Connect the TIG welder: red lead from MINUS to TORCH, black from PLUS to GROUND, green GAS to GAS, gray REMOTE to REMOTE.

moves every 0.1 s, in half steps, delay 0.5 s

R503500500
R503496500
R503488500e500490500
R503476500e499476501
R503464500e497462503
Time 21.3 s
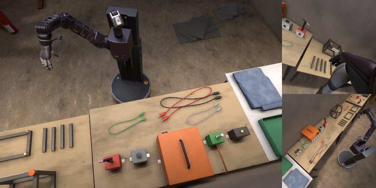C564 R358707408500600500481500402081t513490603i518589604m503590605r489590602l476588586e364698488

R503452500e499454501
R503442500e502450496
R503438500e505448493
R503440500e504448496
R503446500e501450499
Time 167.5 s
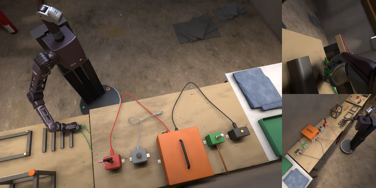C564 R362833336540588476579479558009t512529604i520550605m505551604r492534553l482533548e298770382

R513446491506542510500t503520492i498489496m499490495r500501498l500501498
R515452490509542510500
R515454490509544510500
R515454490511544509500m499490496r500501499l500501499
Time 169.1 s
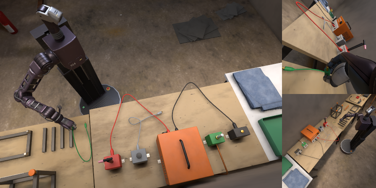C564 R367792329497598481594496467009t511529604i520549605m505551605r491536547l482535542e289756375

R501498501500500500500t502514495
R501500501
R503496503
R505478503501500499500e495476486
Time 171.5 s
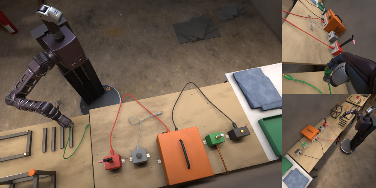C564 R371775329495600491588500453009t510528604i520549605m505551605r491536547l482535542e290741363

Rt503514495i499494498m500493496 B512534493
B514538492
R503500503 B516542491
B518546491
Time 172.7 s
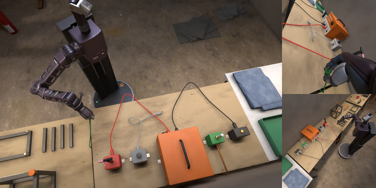C564 R405775344495599491585500448009t511529604i520549605m506552604r491536547l482535542e323741381

Rt502520492i498491497 B526570485
Rm500488495 B527572485
B528573485
B529573485
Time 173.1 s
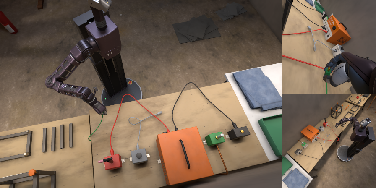C564 R430775353494599492583500444008t511529604i520549605m505551604r491536547l482535542e352741395

B529574485
B529574485
B529575484
B528575484
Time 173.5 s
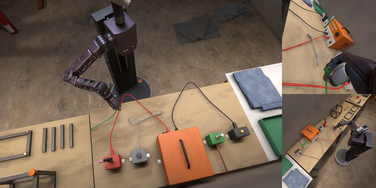C564 R455775362494599492580500440008t512529604i520549605m505551605r491536547l482535542e379741406

B528574485
B528573485
B528571485
B527570485
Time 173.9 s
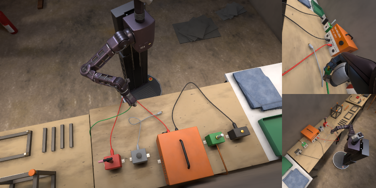C564 R478775368494599492578500437008t512529604i520549605m506551605r491536547l482535542e400741414

B526569486
B525567486
Rt500520492 B525565487
Rt499517494i499492497m499490495 B524561487
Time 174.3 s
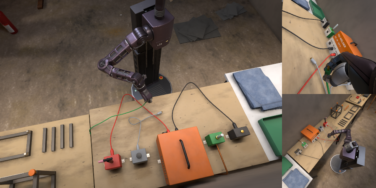C564 R508775375493599492575500434008t512529604i520549605m506551605r491536547l482535542e435741426

Rt499513495i499494498m499492496 B523559488
B521556488
Rt499514495 B520553489
B519549490
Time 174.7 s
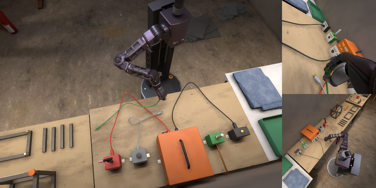C564 R532775380493599493572500431008t512529604i520549605m506551605r491536547l482535542e462741433

B517545491
B516542491
B514538492
B513534493
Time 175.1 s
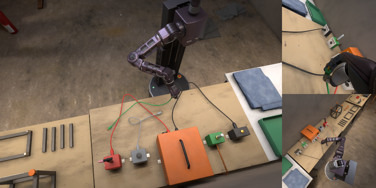C564 R550775382493599493570500429008t512528604i520548605m505551605r491536547l482535542e479741438

B511530494
B510526494
B508521495
B506516497
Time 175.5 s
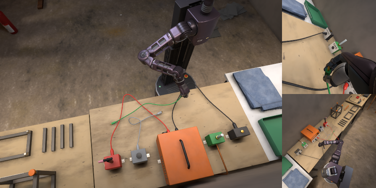C564 R567775384493599493568500427008t511528604i520548605m505551605r491536547l482535542e498741442

B504511498
B502507499
hold
hold
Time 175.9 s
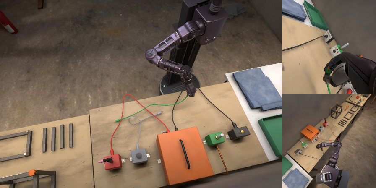C564 R578775385492599493567500425008t511528604i520548605m505551605r491536547l482535542e512741444

hold
hold
hold
hold
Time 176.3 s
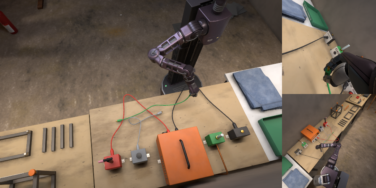C564 R581775386492599493566500425008t511528604i520548605m505551605r491536547l482535542e515741445

hold
hold
hold
hold
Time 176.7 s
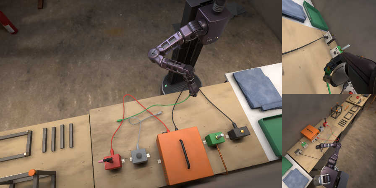C564 R581775386492599493566500425008t511528604i520548605m505551605r491536547l482535542e516741445

B499499506
B496497519
B493494535
B491492549
B489490560
B488489569
B487487575
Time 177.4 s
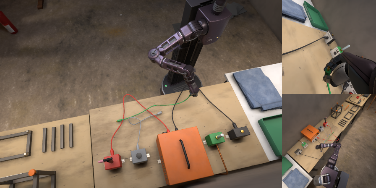C564 R583775385492599493568500427009t511528604i520548605m505551605r491536547l482535542e516741443

B486487578
B486487576
B487488573
B488489565
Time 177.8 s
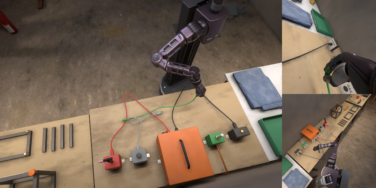C564 R595775385494599492577500436008t511528604i520548605m505551605r491536547l482535542e520741435

B490491554
B492493542
B495495528
B498498513
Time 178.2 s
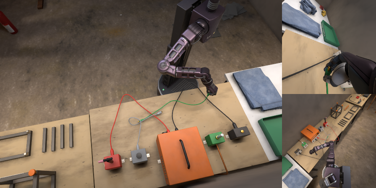C564 R617775388496599491590500457008t511528604i520548605m505551605r491536547l482535542e534741417

hold
hold
hold
hold
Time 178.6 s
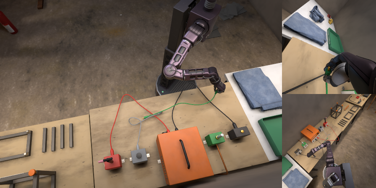C564 R628775391497599490595500469008t511528604i520548605m505551605r491536547l482535542e542741409

hold
hold
hold
hold
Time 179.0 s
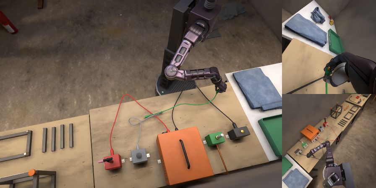C564 R629775391497599490595500469008t511528604i520548605m505551605r491536547l482535542e542741409

hold
R496508496499508499500
R492518488500516497500
R484530479500526494500
R479538473499534493500
R474546467498540491500
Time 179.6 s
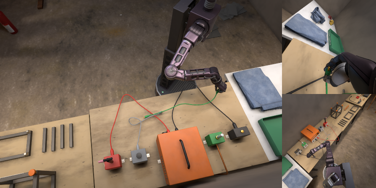C564 R629775391497599490595500469008t511528604i520548605m505551605r491536547l482535542e542741409

R472550466496544493500t500515495i498494498m500491496
R471550464496544493500t500517494i498493497m500490495
R471550464496544493500t501519493i498492497m500489495
R471552464495544491500t501520492i498491496m499489494
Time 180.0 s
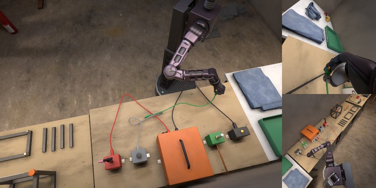C564 R627778388498600491591498459008t511528604i520548605m505551605r491536547l482535542e541744411

R472552466495544491500
R475558469493544493500
R476566470495540494500
R484572479495528497500
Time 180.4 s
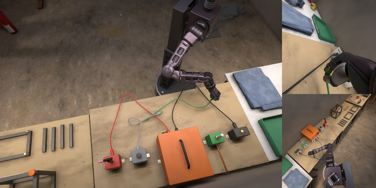C564 R621789381501599489574492433008t511528604i520548605m505551605r491536547l482535542e539755421

R492572488497514500500
R499560499
R501546501500502500500t500513495i500495498m501493497
R501526501t500505499i500498500m500498500
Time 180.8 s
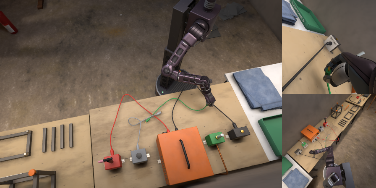C564 R616798375503599486554487417008t511529604i519548605m504550604r491536547l482535542e541763428

Rt500499500i500501500m500501501
Rt500498500i499503500m499503501
Rt500496499i500505499m499505500
Rt501494500i500509500m500508501r500499503l500499503
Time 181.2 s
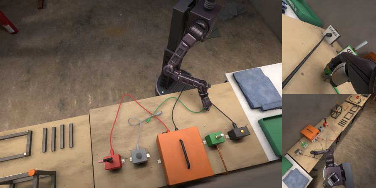C564 R614810373502599484546485412008t511528604i519548605m504550603r491536547l482535542e544771435

Ri500508500m501504501
Ri500504501m502502501r500499506l501498505
Rt501499500i500501500r500499503l500499502
Rr500500502l501498503
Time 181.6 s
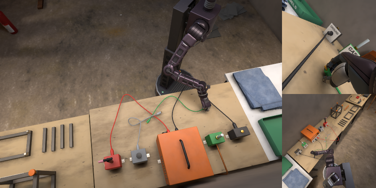C564 R614813372502599484545485412013t511525604i519551605m504552604r491536547l482535542e545772436

Rr500500502l501499502
hold
Rl500500501
Rr500500502l500500501
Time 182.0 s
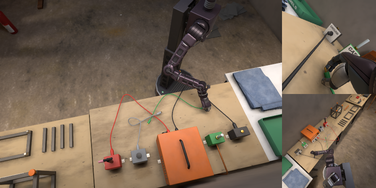C564 R614813373502599484545485412025t512520604i519559605m505558605r491534551l482533546e545772436

R499500501502502493500t501502500i500499500m500498500l500501501
R494500500503508479500t501507499i500497500m500496499r501500500l500501500
R490502501505516466500t500502500i500499500m500499500r500500501l500500501
R487502501505520461500t500499500m500501500
R487502501505520458500
R489502499502520458500
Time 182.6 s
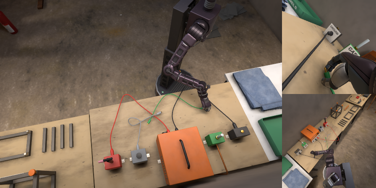C564 R614813372502599484545485412025t512520604i519558605m505558605r491534554l482532549e545772436

R489504502502522458500m500501500
R489504502501522459500
R490504504501522459500
R491504502501524459500
